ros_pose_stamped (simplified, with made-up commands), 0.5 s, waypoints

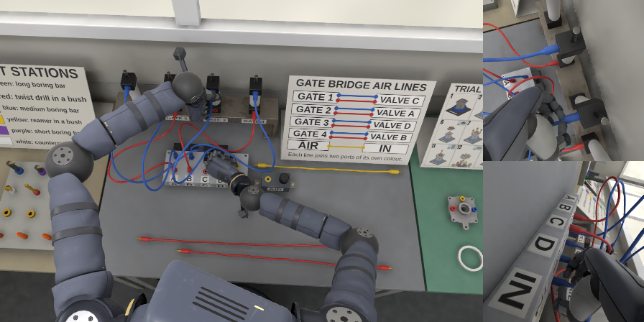R 596 46 55, 91 0 -42, 3 100 6, 7, tips 18 32 107, 18 63 108, 6 44 74, -10 40 66, -21 39 59. L 686 63 225, 43 -63 -65, 7 -69 72, 0, tips 16 -38 105, 19 -54 108, 7 -45 62, -10 -43 56, -22 -42 51. Base. Camera 81 -48 1191, 40 2 -92, 5 -100 0
right_pose: {position: {x: 0.5957, y: 0.0456, z: 0.0547}, orientation: {x: 0.027, y: 0.842, z: 0.017, w: 0.538}}
right_gripper: {position: 0.0067}
right_thumb: {thumb_x: 0.0176, thumb_y: 0.0316, thumb_z: 0.1067}
right_index: {index_x: 0.0178, index_y: 0.0627, index_z: 0.1079}
right_middle: {middle_x: 0.0063, middle_y: 0.0438, middle_z: 0.0739}
right_ring: {ring_x: -0.0100, ring_y: 0.0400, ring_z: 0.0662}
right_little: {little_x: -0.0214, little_y: 0.0392, little_z: 0.0592}
left_pose: {position: {x: 0.6865, y: 0.0629, z: 0.2253}, orientation: {x: 0.901, y: 0.115, z: 0.189, w: 0.373}}
left_gripper: {position: 0.0000}
left_thumb: {thumb_x: 0.0159, thumb_y: -0.0380, thumb_z: 0.1053}
left_index: {index_x: 0.0188, index_y: -0.0542, index_z: 0.1080}
left_middle: {middle_x: 0.0067, middle_y: -0.0450, middle_z: 0.0625}
left_ring: {ring_x: -0.0101, ring_y: -0.0427, ring_z: 0.0556}
left_little: {little_x: -0.0219, little_y: -0.0417, little_z: 0.0506}
base: {forward: 0.0000, left: 0.0000, turn_left: 0.000}

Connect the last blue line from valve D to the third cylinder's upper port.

right_pose: {position: {x: 0.5963, y: 0.0456, z: 0.0542}, orientation: {x: 0.027, y: 0.843, z: 0.017, w: 0.537}}
right_gripper: {position: 0.0068}
right_thumb: {thumb_x: 0.0181, thumb_y: 0.0315, thumb_z: 0.1062}
right_index: {index_x: 0.0172, index_y: 0.0628, index_z: 0.1075}
right_middle: {middle_x: 0.0065, middle_y: 0.0439, middle_z: 0.0739}
right_ring: {ring_x: -0.0100, ring_y: 0.0401, ring_z: 0.0655}
right_little: {little_x: -0.0212, little_y: 0.0391, little_z: 0.0589}
left_pose: {position: {x: 0.6870, y: 0.0635, z: 0.2259}, orientation: {x: 0.901, y: 0.114, z: 0.189, w: 0.374}}
left_thumb: {thumb_x: 0.0188, thumb_y: -0.0467, thumb_z: 0.1005}
left_index: {index_x: 0.0207, index_y: -0.0452, index_z: 0.1021}
left_middle: {middle_x: 0.0067, middle_y: -0.0440, middle_z: 0.0665}
left_ring: {ring_x: -0.0099, ring_y: -0.0422, ring_z: 0.0577}
left_little: {little_x: -0.0208, little_y: -0.0407, little_z: 0.0536}
base: {forward: -0.0003, left: 0.0000, turn_left: 0.000}
